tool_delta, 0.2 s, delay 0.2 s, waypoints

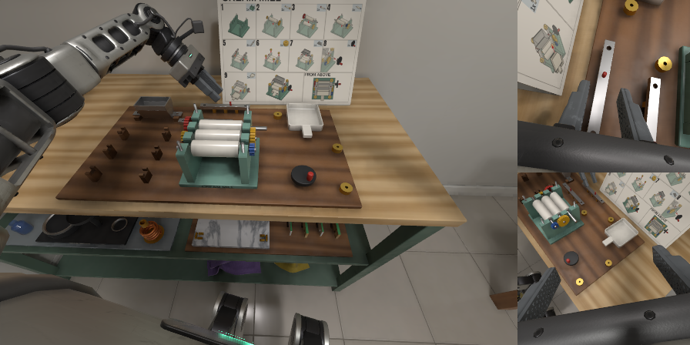R 260 20 249, -52 66 54, 52 -26 81, 110. L -121 293 543, 64 77 -2, -3 0 -100, 34. Base. Head 14 50. Camera 1166, 0 77 64, 100 0 0

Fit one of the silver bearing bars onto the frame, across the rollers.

R500500500 L488499527500500500500 B500500500
